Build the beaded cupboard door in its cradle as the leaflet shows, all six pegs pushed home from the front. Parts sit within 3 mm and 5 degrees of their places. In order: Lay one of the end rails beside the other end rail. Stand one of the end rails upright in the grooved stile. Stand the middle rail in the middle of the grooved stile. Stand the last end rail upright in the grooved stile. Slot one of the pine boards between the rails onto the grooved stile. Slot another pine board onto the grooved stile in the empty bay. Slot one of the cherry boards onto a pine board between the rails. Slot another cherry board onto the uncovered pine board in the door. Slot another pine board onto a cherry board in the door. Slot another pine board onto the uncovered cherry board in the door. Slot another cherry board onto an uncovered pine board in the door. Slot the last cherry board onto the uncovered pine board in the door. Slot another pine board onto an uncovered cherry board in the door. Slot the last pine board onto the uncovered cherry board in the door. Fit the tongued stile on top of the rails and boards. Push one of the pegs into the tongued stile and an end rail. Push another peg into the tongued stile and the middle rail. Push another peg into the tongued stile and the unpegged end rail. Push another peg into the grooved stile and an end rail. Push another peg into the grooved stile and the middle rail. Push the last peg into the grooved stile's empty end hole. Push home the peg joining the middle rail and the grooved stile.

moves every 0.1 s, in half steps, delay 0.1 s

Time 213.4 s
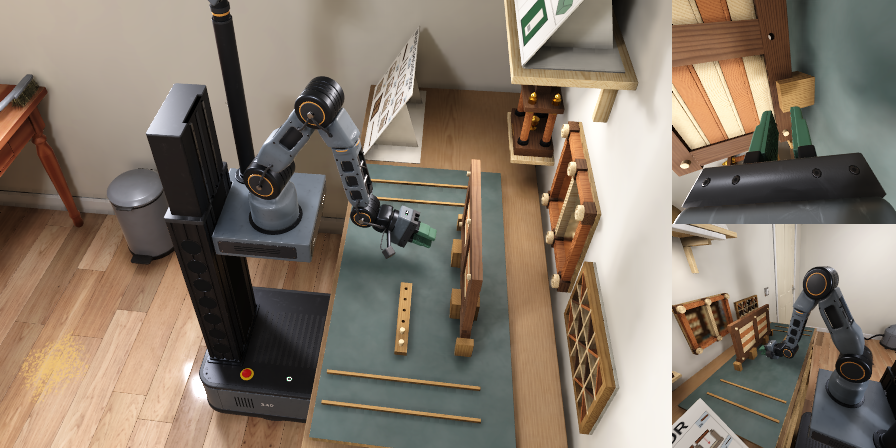C545 R552806533588538473459591497019e476708560

R469492420495510537500
R469492420495510537500
R470494417495510539500
R471494419496508541500
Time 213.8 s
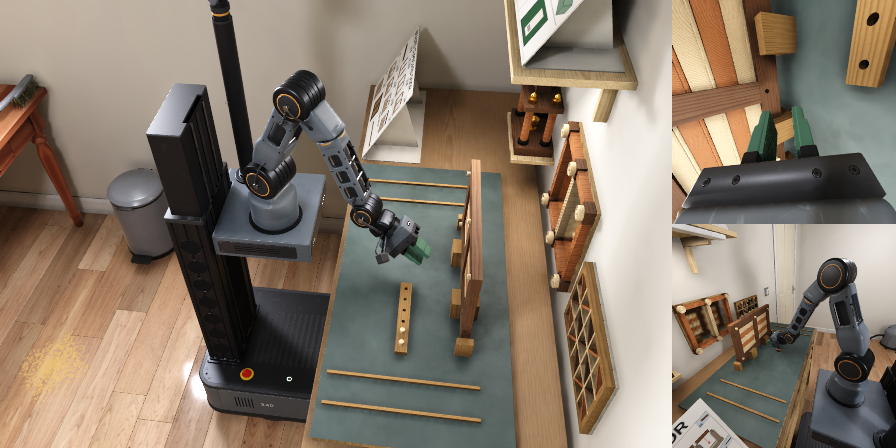C545 R545804515572560465435576497022e468705559

R473496418499508542500
R473496418499508542500
R473498418500508544500
R470498417502508545500
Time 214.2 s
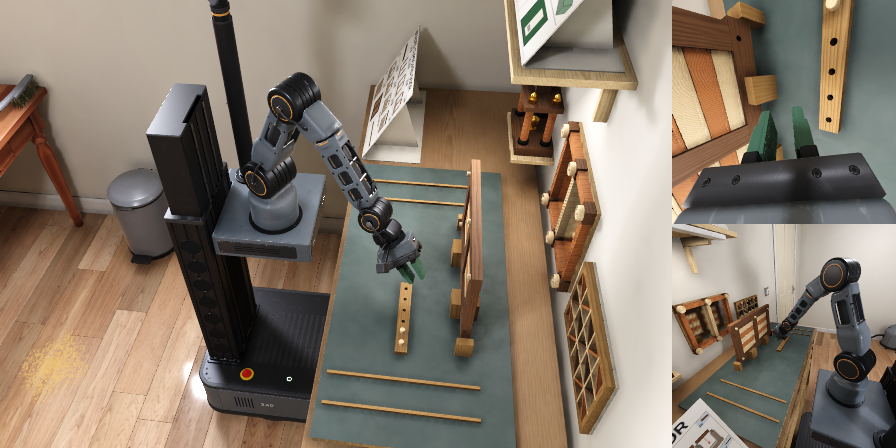C545 R539803497547579460414552501022e468706555

R470502417504510544500
R472508421504510544500
R473518424506508543500
R477528432509508540500
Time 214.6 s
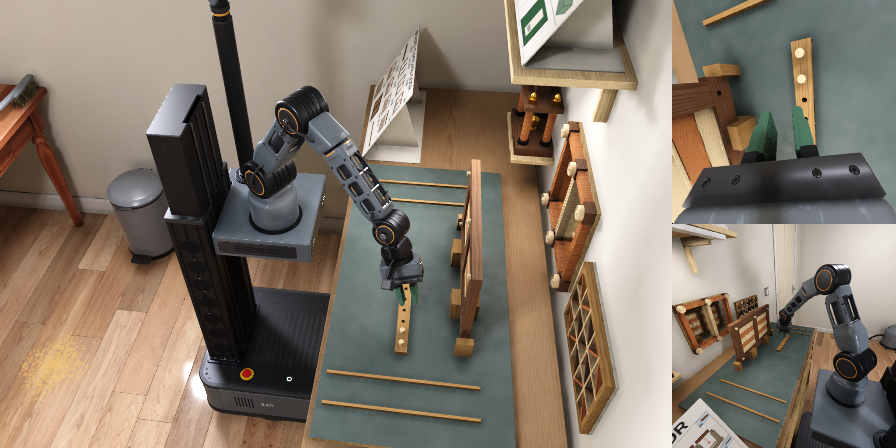C545 R533804479516591461402520508022e475712545

R483532451508508529500
R490528472504504518500
R495514489501502508500
R499504498
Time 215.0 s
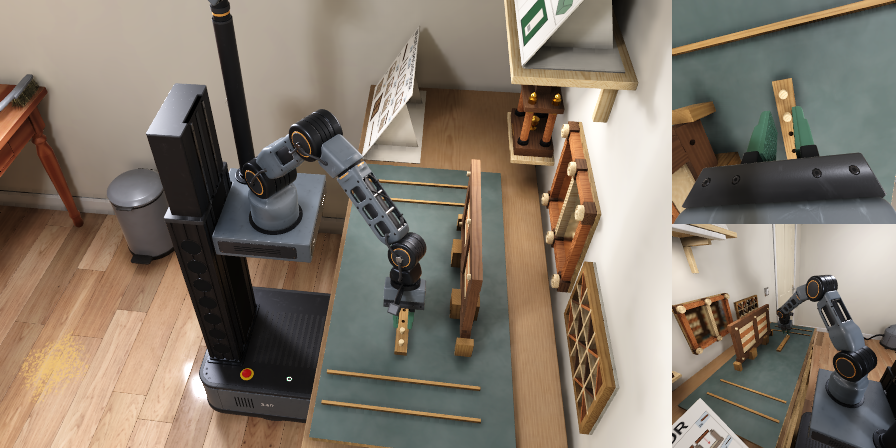C545 R529810470497594466401501513022e480719539

hold
hold
R500506500
R502512499
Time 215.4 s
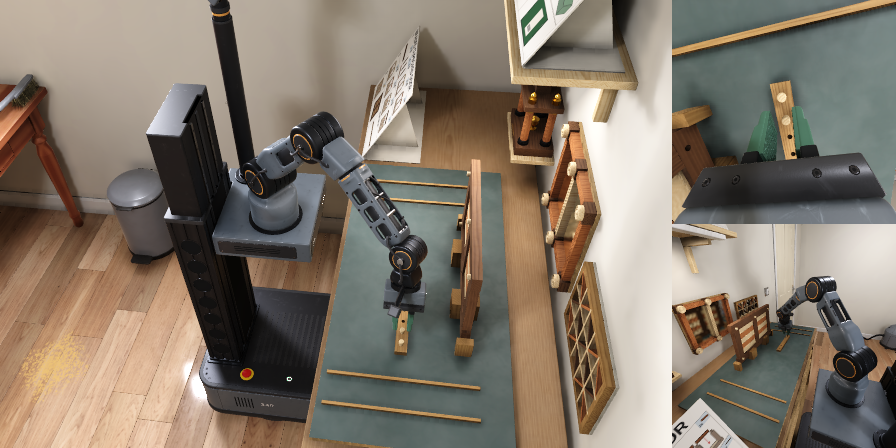C545 R529811470496594466401500513022e480719538

R503520501
R503524501
R501526502
R498522501500498500500
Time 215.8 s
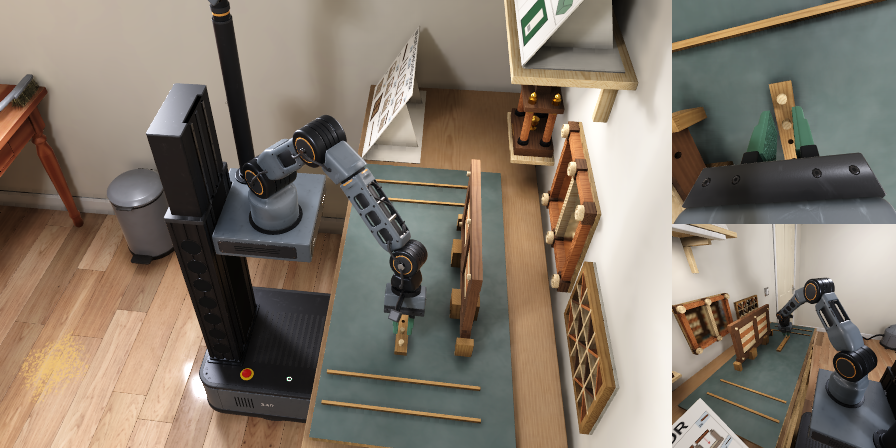C545 R529815470496594466401500513022e481721537

R500514500
R500506500500500500484
hold
R500502500
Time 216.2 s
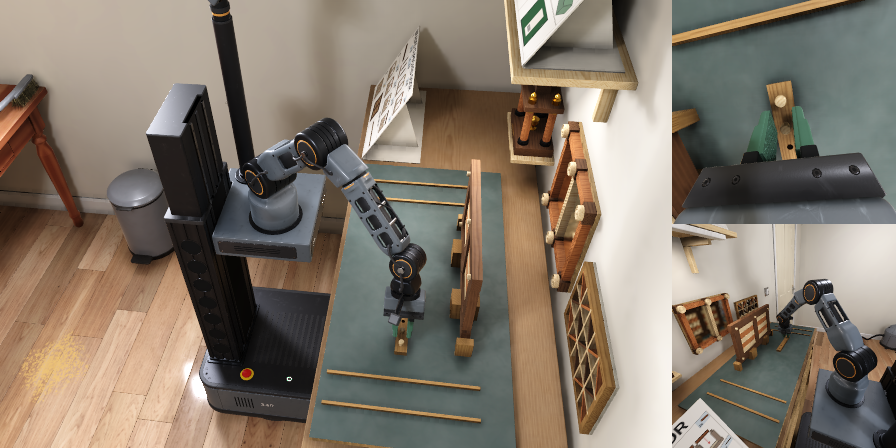C545 R529818470496594466401500512021e482722536

hold
R500500500
hold
hold
R500494500
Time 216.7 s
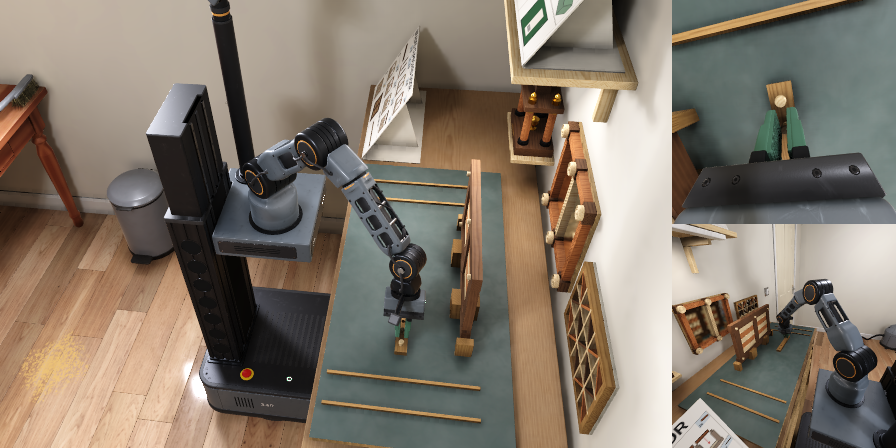C545 R529818470496594466401500513011e482722536

R500486500
R500472500
R503458503498502496500
R507452512496504486500
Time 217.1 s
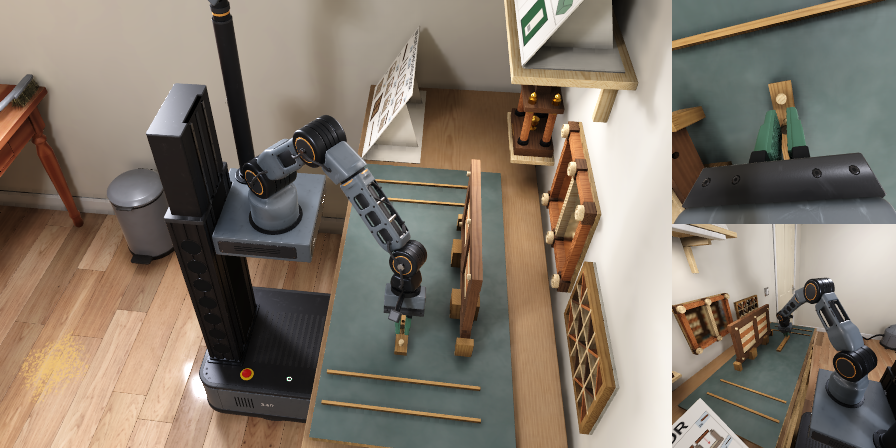C545 R530812470497594465401502513011e481719538

R513454525494510476500
R521470539492516462500
R527488547494522450500
R529502551499524444500
